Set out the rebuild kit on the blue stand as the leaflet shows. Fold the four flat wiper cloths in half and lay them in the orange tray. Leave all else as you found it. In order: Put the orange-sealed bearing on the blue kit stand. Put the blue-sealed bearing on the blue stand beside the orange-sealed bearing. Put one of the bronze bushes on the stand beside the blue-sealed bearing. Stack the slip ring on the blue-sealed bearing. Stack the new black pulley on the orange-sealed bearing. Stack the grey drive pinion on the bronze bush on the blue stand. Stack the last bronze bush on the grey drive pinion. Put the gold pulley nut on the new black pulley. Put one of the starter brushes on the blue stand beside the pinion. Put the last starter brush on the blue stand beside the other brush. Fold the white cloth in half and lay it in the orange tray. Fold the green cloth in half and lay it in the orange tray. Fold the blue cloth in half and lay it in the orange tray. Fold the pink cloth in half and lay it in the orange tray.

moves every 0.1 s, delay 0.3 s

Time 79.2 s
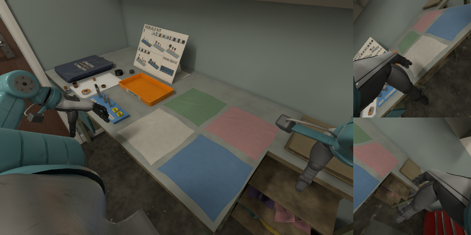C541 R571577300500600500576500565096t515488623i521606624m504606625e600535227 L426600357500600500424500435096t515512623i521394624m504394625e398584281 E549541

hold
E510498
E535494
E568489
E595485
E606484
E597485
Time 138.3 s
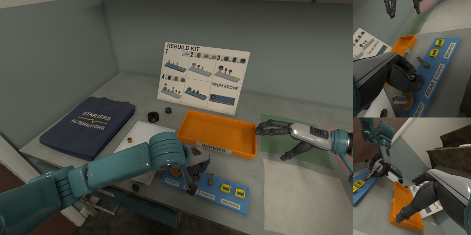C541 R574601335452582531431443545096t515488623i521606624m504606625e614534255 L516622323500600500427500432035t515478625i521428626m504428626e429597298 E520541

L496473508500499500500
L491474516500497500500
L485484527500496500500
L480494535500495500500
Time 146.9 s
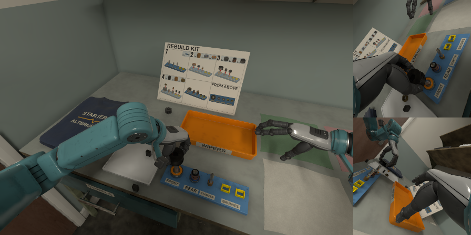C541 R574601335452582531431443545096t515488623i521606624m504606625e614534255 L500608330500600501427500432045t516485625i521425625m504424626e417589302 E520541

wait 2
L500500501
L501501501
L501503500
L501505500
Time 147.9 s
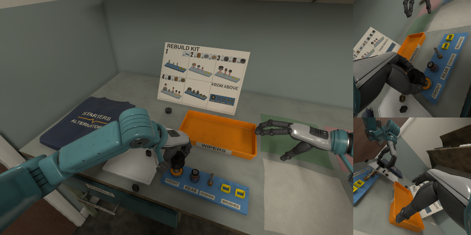C541 R574601335452582531431443545096t515488623i521606624m504606625e614534255 L501611329500600500427500432045t516485625i521425625m504424626e417590301 E520541

L500510500
L500510500
L500510499
L500509500
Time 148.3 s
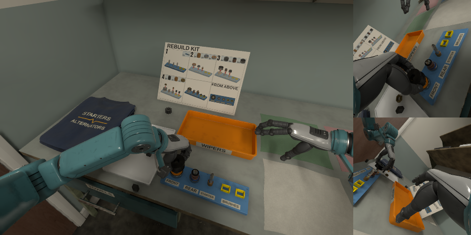C541 R574601335452582531431443545096t515488623i521606624m504606625e614534255 L501615329500600500427500432045t516485625i521425625m504424626e416592299 E520541

L500506500
L500504499t502466491
L500503499
hold
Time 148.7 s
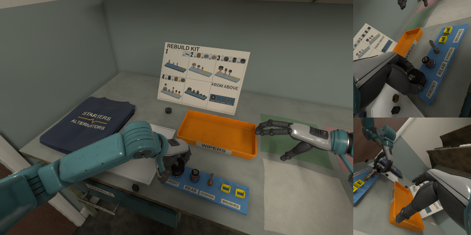C541 R574601335452582531431443545096t515488623i521606624m504606625e614534255 L501620329500600500427500432045t516485625i521425625m504424626e415593297 E520541

L500500500
hold
hold
L500500500t501474494i499516496m501510497
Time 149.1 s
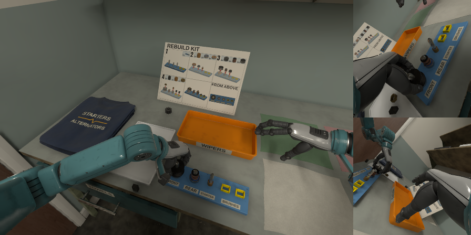C541 R574601335452582531431443545096t515488623i521606624m504606625e614534255 L501622329500600500427500432045t515485624i521425625m504424626e415594296 E520541

Lt500491499i500506499m500503499
Lt500501500i500499500m500499500
Lt500501500i500499500m500499500
Lt500501500i500498500m500498500
Lt500502500i500498500m500498500
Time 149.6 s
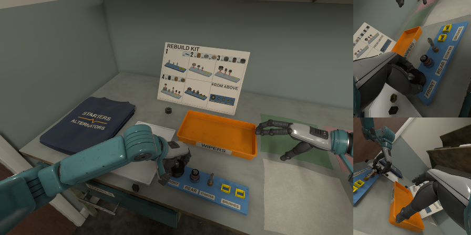C541 R574601335452582531431443545096t515488623i521606624m504606625e614534255 L501622329500600500427500432047t515486625i521424625m504423626e415594296 E520541

Lt500505500i500495500m500495500
Lt500507500i500492500m500493500
Lt500504500i500494500
Lt500501500
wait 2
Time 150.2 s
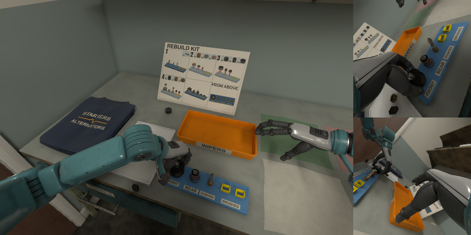C541 R574601335452582531431443545096t515488623i521606624m504606625e614534255 L501622329500600501427500432061t515493625i522416625m504416626e415594296 E520541

L500496500
L500491500
L500483500
L500477501
L499474509500498500500
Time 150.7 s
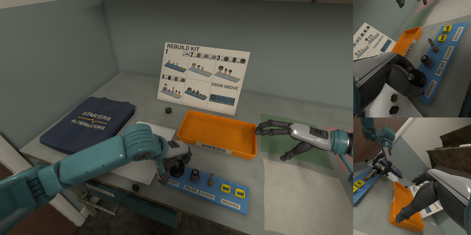C541 R574601335452582531431443545096t515488623i521606624m504606625e614534255 L501621329500600501427500432063t515493625i522415625m504415626e415594296 E520541

L497475518500496500500
L494484530499494500500
L492495539499492500500
L492501544500491500500
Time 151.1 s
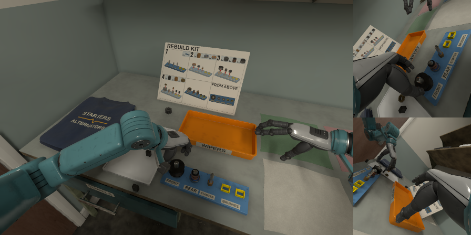C541 R574601335452582531431443545096t515488623i521606624m504606625e614534255 L501612332500600501428500431063t515493625i522415625m504415626e417591300 E520541

L492502544501490500500
L491501544501490500500
L491502544500491500500e507491510
L492502544500491500500
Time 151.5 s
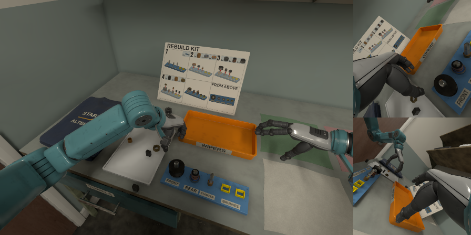C541 R574601335452582531431443545096t515488623i521606624m504606625e614534255 L498609348500600500437500423063t515493625i522415625m504415626e419588304 E520541

L492502544501491500500
L492501544501490500500
L492501544501490500500
L491501544501491500500
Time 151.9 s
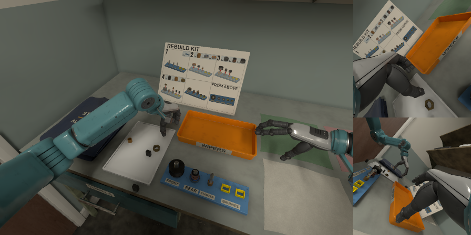C541 R574601335452582531431443545096t515488623i521606624m504606625e614534255 L495610364500600499446499416063t515493625i522415625m504415626e423584308 E520541

L491502544501491500500
L492502544501490500500
L493503542501490500500
L494506536501492500500
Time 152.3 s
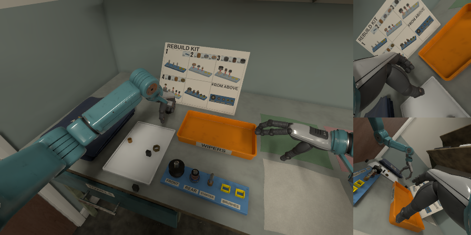C541 R574601335452582531431443545096t515488623i521606624m504606625e614534255 L491611386500600499460499408063t515493625i522415625m504414626e430580313 E520541

L495511528501495500500
L497515520
L498516513
L500513507
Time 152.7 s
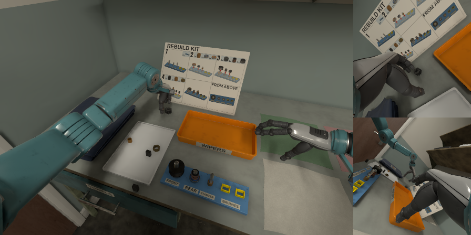C541 R574601335452582531431443545096t515488623i521606624m504606625e614534255 L488613402500600499472499404063t515493625i522415625m504414626e441573318 E520541

L500508504
L500504502
hold
hold
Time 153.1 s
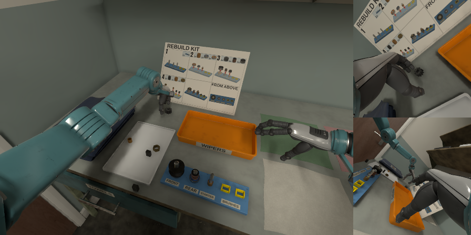C541 R574601335452582531431443545096t515488623i521606624m504606625e614534255 L487618407500600499473499404063t515493625i522415625m504414626e447570320 E520541

hold
B501500500
B509500500
B521500500
R501502502500500500500 B529500500
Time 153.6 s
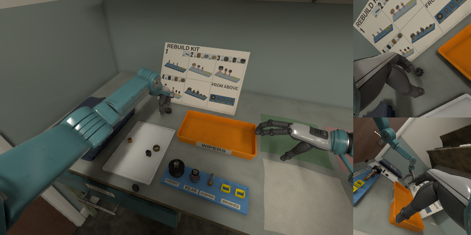C541 R574601335452582531431443545096t515488623i521606624m504606625e614534255 L487619407500600500473500404063t515493625i522415625m504414626e447570320 E520541

B525500500
B512500500
R499497497
hold
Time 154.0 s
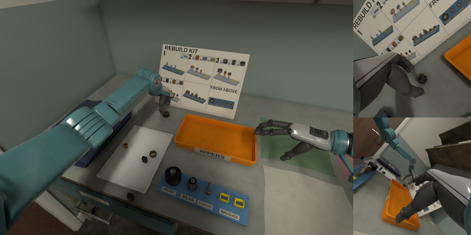C541 R574601334452582531431443545096t515488623i521606624m504606625e614534253 L487620407500600499473499404063t515493625i522415625m504414626e447570317 E520541

hold
hold
hold
L500499500
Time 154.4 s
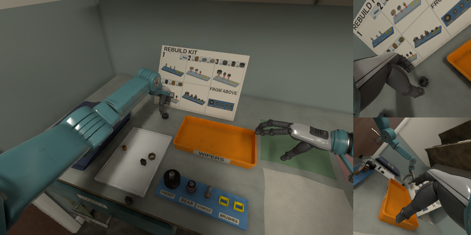C541 R574601335452582531431443544096t515488623i521606624m504606625e615534255 L487619407500600500473500404063t515493625i522415625m504414626e448570320 E520541

hold
hold
hold
Li500501500m500501500
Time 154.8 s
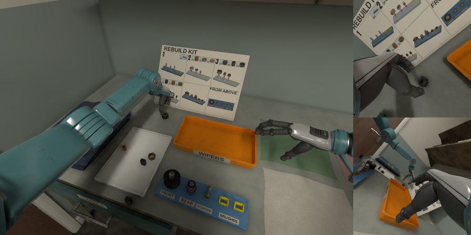C541 R574601335452582531431443544096t515488623i521606624m504606625e615534255 L487619407500600500473500404063t515493625i522415625m504414626e448570320 E520541

L500501500t500494500i500505500m500505500
L500503500t500490500
L500505500t500496500i500505500m500505500
L500507500t500496500i500505500m500506500
L501510499i500502500m500501500
L501512499t501487498i499508499m500504499
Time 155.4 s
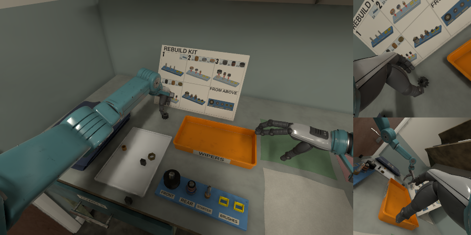C541 R574601335452582531431443544096t515488623i521606624m504606625e614534255 L487620407500600500473500404054t515488625i522418625m504418626e448570320 E520541

L501513500t500498500i500502500m500501500
L500513500t500491499i500507499m500505499
L500512500t499504500i500498500m501500500
L500510500t500504500
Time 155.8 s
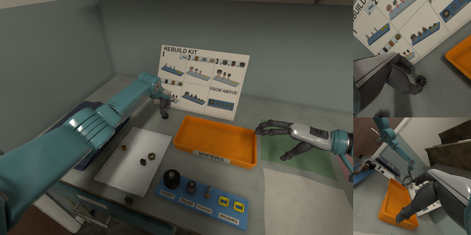C541 R574601335452582531431443544096t515488623i521606624m504606625e614534255 L488624407500600499473500404044t515482624i521423625m504422625e449571319 E520541

L500508500
L500506500m500499500
L500504500
L500502500
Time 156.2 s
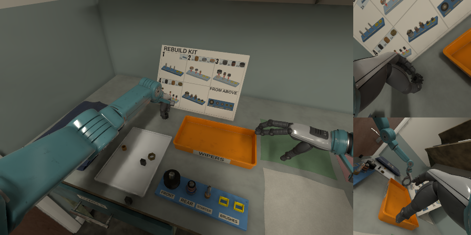C541 R574601335452582531431443544096t515488623i521606624m504606625e615534255 L488628407500600499473500404038t515479624i521426625m504425625e451571319 E520541

L500501500
L500501500
hold
hold
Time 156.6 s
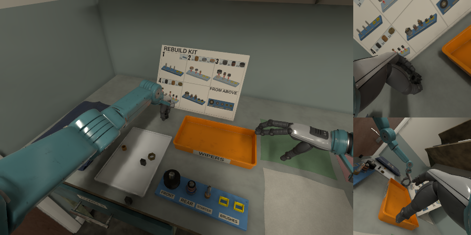C541 R574601335452582531431443544096t515488623i521606624m504606625e614534255 L488631407500600500473500404043t515483624i521424625m505423625e452571319 E520541

Lt500495500i500504500m500505500
hold
hold
Lt500496500i500504500m499505500
hold
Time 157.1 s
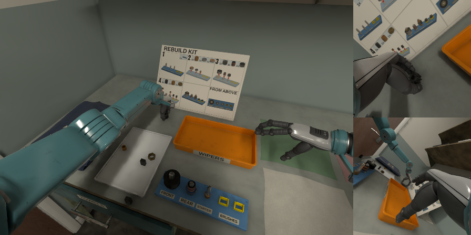C541 R574601335452582531431443544096t515488623i521606624m504606625e614534255 L488631407500600500473500404039t515480624i521426625m505426625e452571319 E520541

Lt500501500i500503500m500505500
Li500503500m500505500
Li500503500m500505500
Li500503500m500499500
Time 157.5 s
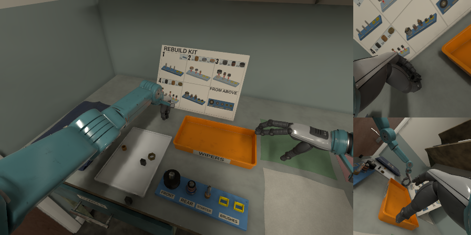C541 R574601335452582531431443544096t515488623i521606624m504606625e614534255 L488631407500600500473500404031t515477624i521430625m504431625e452571319 E520541

Li500503500
Lt500499500i500499500m500501500
Lt500492499i500503499m500505499
Lt501484497i500508498m500507498
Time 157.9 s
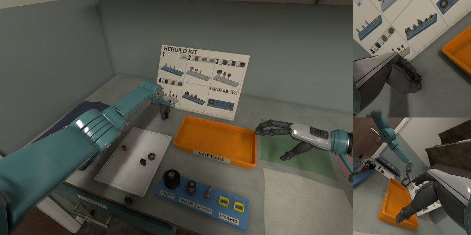C541 R574601335452582531431443544096t515488623i521606624m504606625e614534255 L488631407500600500473500404030t515479624i521433625m504434625e452571319 E520541

Lt501480495i500512497m500507497
hold
Lt501481495m501508497
Li499512497m501508498
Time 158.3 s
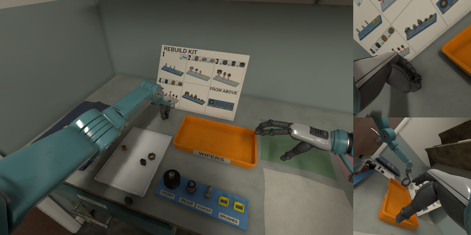C541 R574601335452582531431443544096t515488623i521606624m504606625e615534255 L488631407500600499473500404027t515477624i521434625m504435625e452571319 E520541

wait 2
L500497500
L500492499
L500484498
L500476497
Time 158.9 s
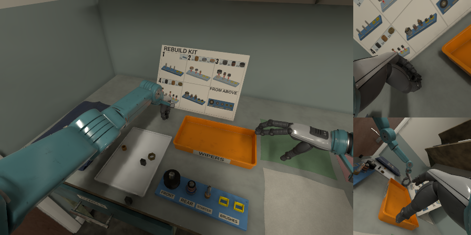C541 R574601335452582531431443544096t515488623i521606624m504606625e614534255 L488631407500600500473500404026t515476624i522435625m504436626e452571319 E520541

L503469493
L506465486
L510471475500503500500
L512481466500505500500
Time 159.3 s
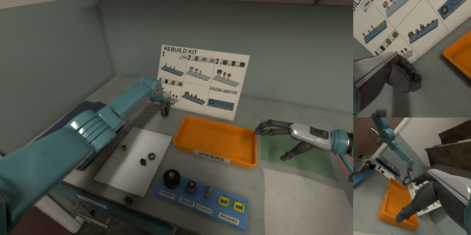C541 R574601335452582531431443544096t515488623i521606624m504606625e615534255 L488625406500600500473500404026t515476624i522435625m504436626e448572319 E520541

L514490461500506500500
L516495460499506500500
L517497460499506500500e487512491
L517497460499505500500
